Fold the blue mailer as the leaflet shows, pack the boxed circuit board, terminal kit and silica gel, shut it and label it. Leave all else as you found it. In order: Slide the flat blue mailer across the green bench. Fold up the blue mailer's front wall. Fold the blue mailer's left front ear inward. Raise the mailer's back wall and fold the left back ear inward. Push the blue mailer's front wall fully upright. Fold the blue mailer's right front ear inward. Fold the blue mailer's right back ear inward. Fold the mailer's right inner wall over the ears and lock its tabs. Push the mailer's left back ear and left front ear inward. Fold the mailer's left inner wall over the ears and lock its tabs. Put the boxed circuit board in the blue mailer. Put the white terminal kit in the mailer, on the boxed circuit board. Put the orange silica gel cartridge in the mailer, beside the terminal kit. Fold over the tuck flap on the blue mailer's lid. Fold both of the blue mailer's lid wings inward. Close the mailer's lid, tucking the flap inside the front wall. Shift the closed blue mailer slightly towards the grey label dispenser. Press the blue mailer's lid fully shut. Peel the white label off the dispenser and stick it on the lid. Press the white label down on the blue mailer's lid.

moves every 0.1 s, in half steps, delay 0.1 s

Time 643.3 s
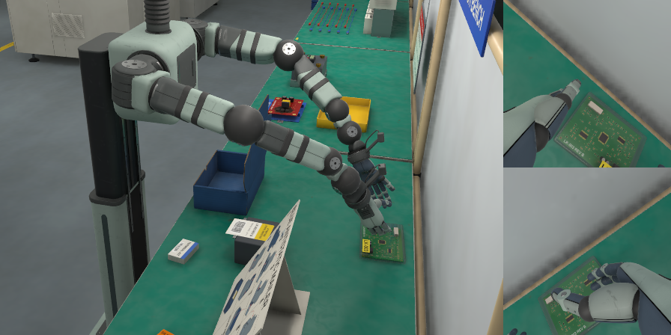C528 R589707568541544580533574442046t559547590i521606594m504605603r487594600e498630539 L593707590510545411449426457025t547413562i523379582m504371586r485378582e529627661

Rt485530479i501508493m500512491r499515489
Rt490513490i501506494m500508492r499508493
Rt495504497r500506493
R499514497t497501500 L496510494
R503546490500502500500 L495536478500502500500
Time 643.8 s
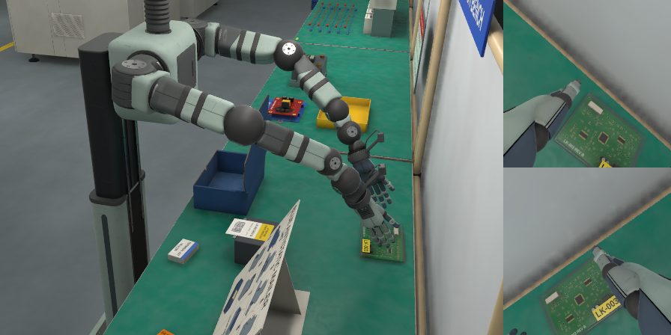C528 R589707568541544580533574442025t548587562i522620582m503628586r485620583e498631539 L593707590510545411449426457025t547413562i523379582m504371586r485378582e529628660

R503562488500504500500 L494550471500504500500
R502548496r500500501 L496542480
R498526504r500500501 L496526494
R495512511 L493512497
R496504513 L490504493
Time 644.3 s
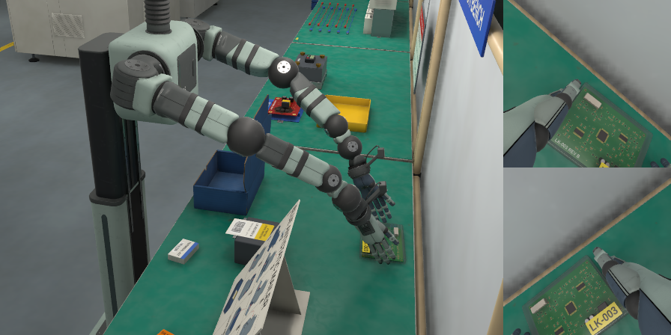C528 R590719566542544579532575441025t547587563i522621581m503628586r486621582e499641547 L593717585508545411448426458025t547413562i523379582m504371586r485378582e524639652

R498500514r500500499 L493498492
R497498512 L495498493
L495498496
hold
R495496502r500500501
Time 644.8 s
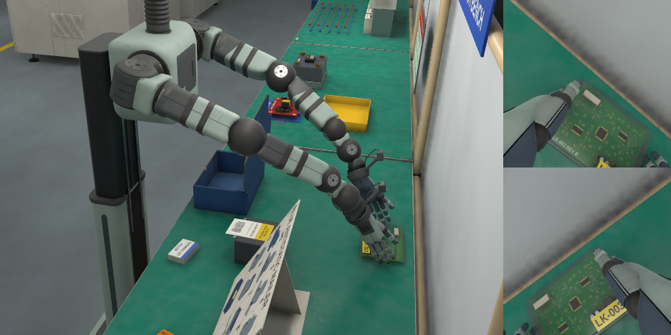C528 R590720569542544579532574441025t547587563i522621581m503629585r486622581e499642549 L592717583508545411448426458025t547413562i523379582m504371585r485378581e523640650

L495498502
R496496505 L494498499
R496496509 L494498495
R496496513 L495498491r499501501
R496494513 L494500490
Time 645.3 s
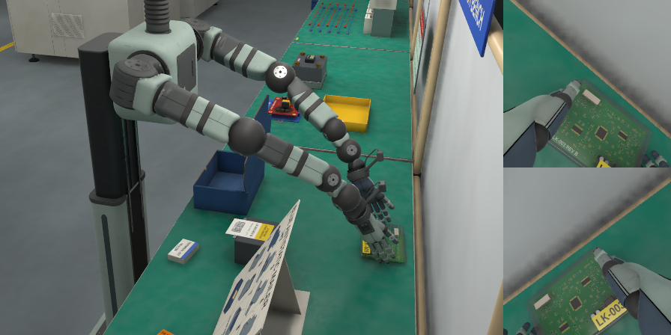C528 R591720569542545579532574441026t547587563i522621581m503630584r486623581e500642550 L592717582509545411448426457025t547413562i523379582m504370584r485377580e522641648

R496496513 L493500492m500502502
R496496513r499497503 L493500492
R496492513 L492496489r499503504
R496484513r499496505 L492488489m500502503
R496472513r500496504 L492474489m500504505r500505506
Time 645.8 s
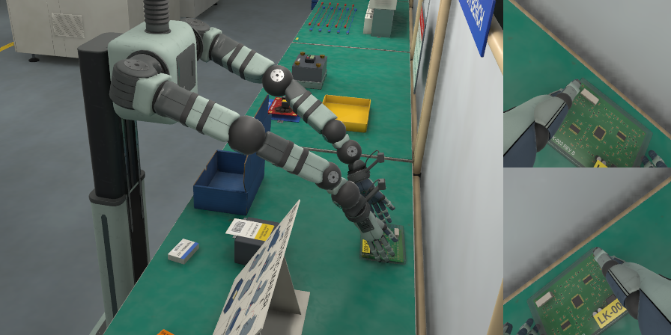C528 R591719570543546578531574440027t547587563i522621581m503632582r485625578e500640549 L592717581509546412448427456026t547413562i523379582m504368582r485375578e522641646

R495456515m501497504r500494507 L492456489m500505507r500505506
R494440517m501496505r500495506 L490438489m501505506r501506507
R493426519m501495506 L492424489m501505507r501506508
R494412517m501495507 L493410488m501505506r501507508
R497402516m501494508r500493508 L493398486m501506507r501507509
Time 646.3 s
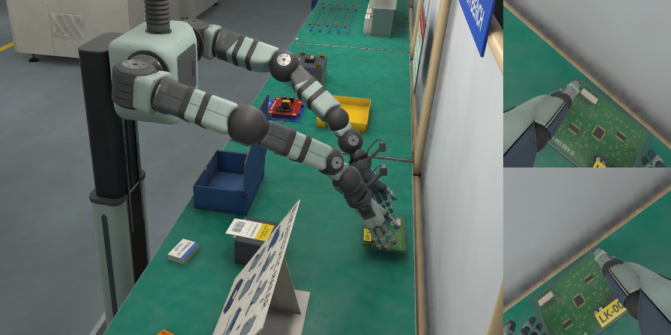C528 R590705571543546578531573439028t547587563i522621581m504633580r485626576e500627540 L592705581510547412448427456027t547413562i523379582m503368582r485375577e527626652

R485398522m501493509r500492509 L482396491
R462408533506498501500m501490512r499492510 L458404500493504501500m501506507r501508509
R442416543m500489512r499491511 L438412510m501507508
R429422546m500489513 L426414516m501508509r500509509
R425424546507498499500m500488513r499490512 L421416518r500509510
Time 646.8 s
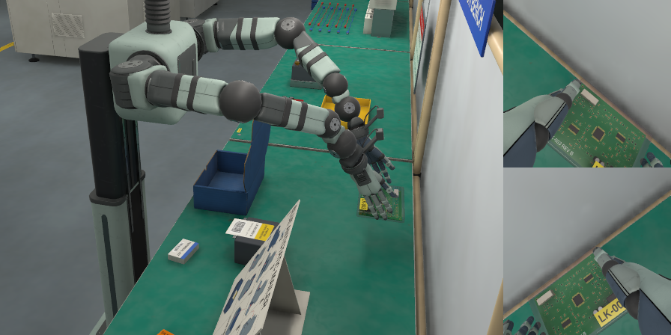C528 R582682574543547577530573438027t547587563i522621581m504632582r485625578e493609529 L584682585510547412448427455026t547413562i523379582m503369583r485375578e528603665

R425426546r500489512 L422418516493506501500m501509510r501511511
R427426545r500488512 L423420517
R427424545507496499500m501489511r500488512 L423420517m501509510
R427424545507498499500m501490510r500490510 L423418518m501509510r500510511
R427424545m501491509r500491509 L423418518490506502500m501509510r500511511
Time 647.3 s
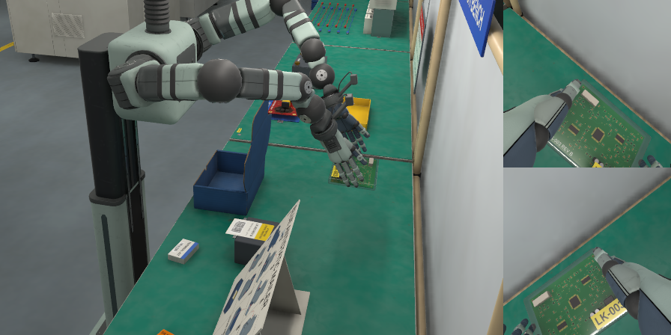C528 R564663581544547576530573438026t547587563i522621581m503629586r485622582e483595522 L566662594509548413448428455026t547413562i523379582m504370584r486376579e522586680

R427424545m501491509r500490509 L422418520m501509509
R426424544r500491509 L422420520r500512512
R427426543507498499500r500491508 L423420518493506501500
R427426543 L423420518m500509508r499512512
R427424541 L423420521
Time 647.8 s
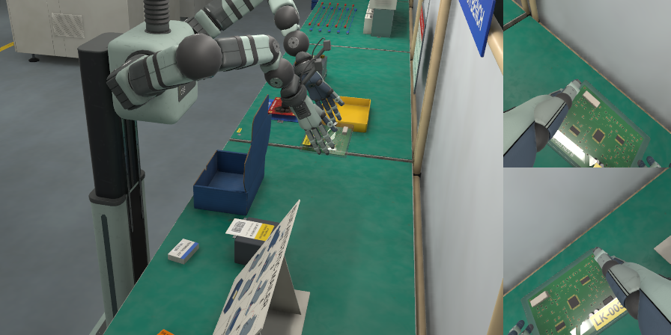C528 R545644589545547576529573438025t547587563i522621581m503629586r485621582e473582521 L547642603508548412447427456025t547413562i523379582m504372586r486378581e510572694

R426424540507498499500m501491508 L423420523
R439438535 L437434516491506500500m500508508
R468466525 L463464504m500508507
Rm501491508
R504498511m501492508r501492508 Lm500507506r500509509
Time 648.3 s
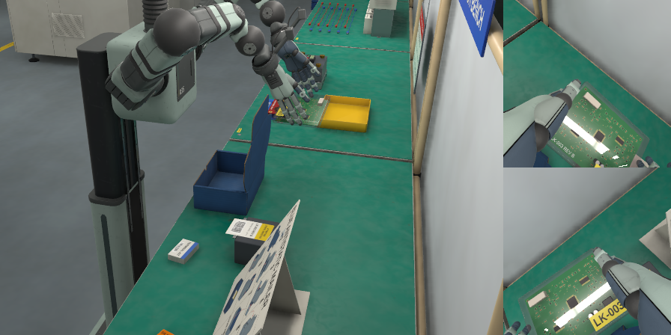C528 R531631594546547576529573438025t547587563i522621581m504628586r485620583e466575522 L534628610507547412446427457024t547413562i523379582m504374588r485380583e501567702

Lr500509508
Rr501493507 L493494488493502501500
Rm501491509 Lm501506506
Rm501491509 Lr501508508
Rr500493507
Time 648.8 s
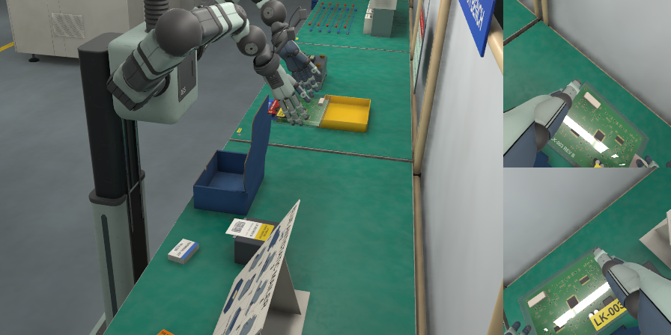C528 R532631594545547576529573438025t547587563i522621581m504628586r485621582e466575522 L534628609507547412447427457024t547413562i523379582m504373587r485379583e501567702

Lm501506506r500508508
Rm500492508 L498498490m500505506
hold
Lm500504505 B499500500
B498501500
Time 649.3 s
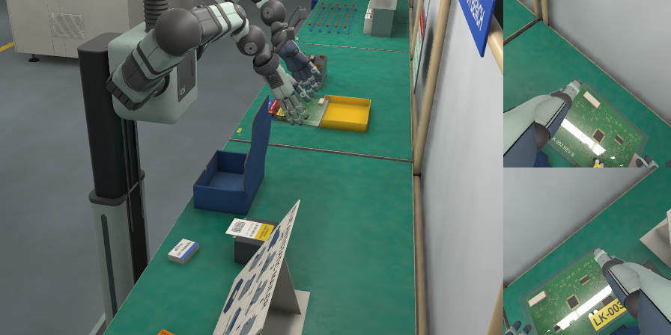C528 R532631594545546576529573438025t547587563i522621581m504629586r485621582e466575522 L535629609507547412447427457024t547413562i523379582m504372587r485378582e501567702

Rr500494506 Lr500509508 B496502500
L493496492m500504504 B495502500
Lr500509508 B494503500
Lm500503503 B493503500
Lr500509509 B492504500
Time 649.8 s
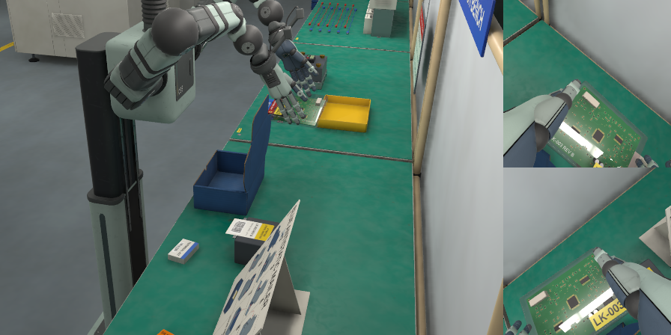C528 R529631596545546576529573438025t547587563i522621581m504629586r485621582e464575524 L532629611507547412447427457025t547413562i523379582m503371586r485378581e498567704

Lr500510509 B491504500
Lr500510510 B490504500
Lm501504504 B490504500
Rr500495506 B491504500
B491504500
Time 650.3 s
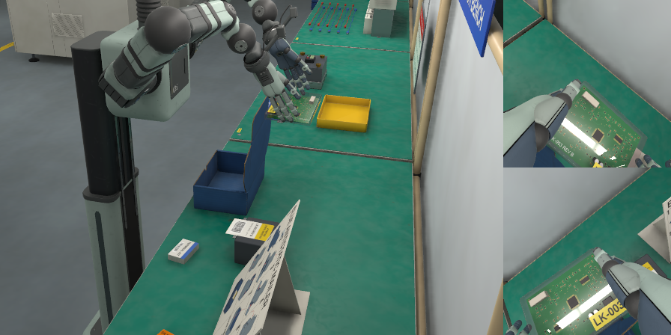C528 R525631599545546576529573438025t547587563i522621581m504629586r485621582e459575527 L528629614507546412447427457025t547413562i523379582m504371586r485378581e494567707

Rm501492508r500495505 B491504500
R500498509r500495505 B491504500
B492504500
B494503501
Rm500492508 B495502501
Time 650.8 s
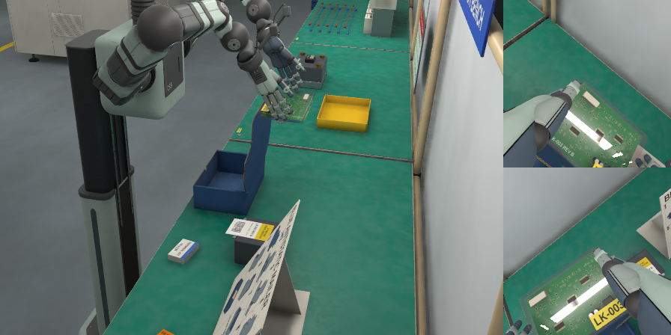C528 R521631602545546576529573438025t547587563i522621581m504629586r485622582e456575530 L524629617507546412447427458025t547413562i523379582m504371586r485378582e490567710

Lr501510510 B496502500
B497501499
hold
Rr500495504 B499500500
Lr500510510 B498501501
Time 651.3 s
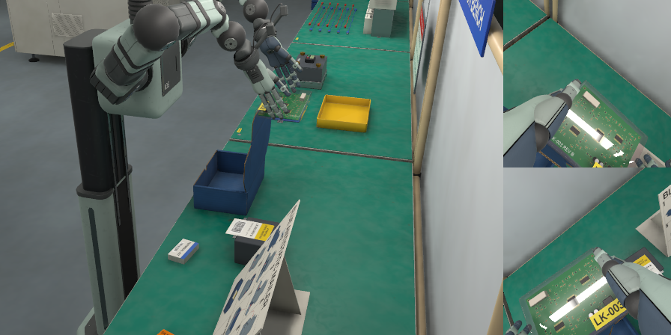C528 R520631603545546576529573438025t547587563i522621581m504629586r485622582e455575531 L522629618507546412447427458025t547413562i523379582m504371586r485378582e489567711

B497502500
B496502500
Rr500496504 Lm500503503 B495502500
B493503500
B492504500
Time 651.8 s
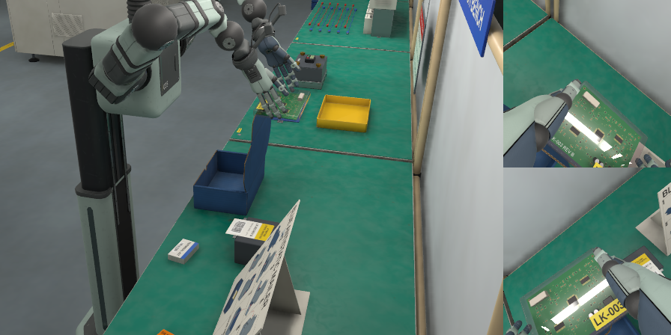C528 R518631605545546576529573439025t547587563i522621581m504629585r485621581e452575533 L521629619507546412447427457025t547413562i523379582m504372586r485378582e487567713

Rr500497504 B492504500
Lr500510509 B492504500
Rm501492509r500496505 B491504500
Rr500495506 B490504500
B490504500
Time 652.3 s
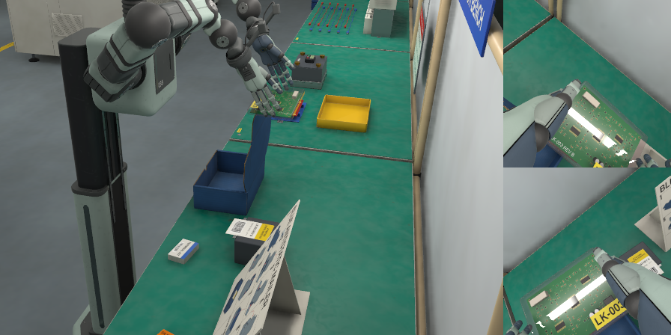C528 R514631608545546576529573439026t547587563i522621581m504630585r485622581e448575536 L517629622507546412447427458025t547413562i523379582m503372586r485379582e483567716

Rm500493508r500494506 B491504500
Rm500492509 B491504500
Rm500491509 Lr501510509 B491504500
Rr500494506 B492503500
Lr501510510 B494503501
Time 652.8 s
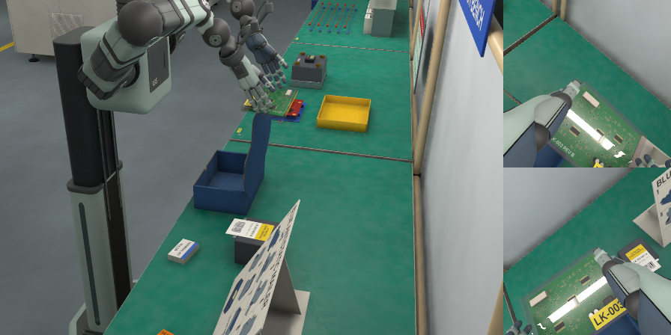C528 R510631611545546576529573439026t547587563i522621581m504629586r485622582e444575539 L512629626507546412447427457025t547413562i523379582m503372586r485379582e479567719

Rm501493507 B495502501
B496502500
Rm501492508 B497501499
Rr500495506
hold
